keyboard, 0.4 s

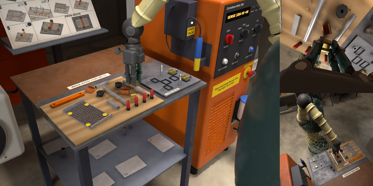R -32 554 1040, -1 100 -1, 58 1 82, 23. Camera 646, 0 52 86, 100 1 0

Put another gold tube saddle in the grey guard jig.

> d62 f8 w80 e8 x23
